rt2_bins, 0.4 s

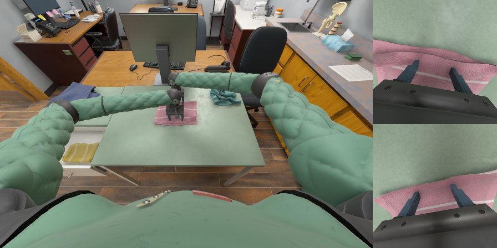R 823 71 822, 0 0 -100, -1 -100 0, 77. L 664 72 822, 1 0 -100, 1 100 0, 77. Base. Head 0 54. Camera 139 2 1511, 57 0 -82, 0 -100 0

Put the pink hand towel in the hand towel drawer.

0 128 128 124 128 128 128 77 128 128 124 128 128 128 77 128 128 128 128 128
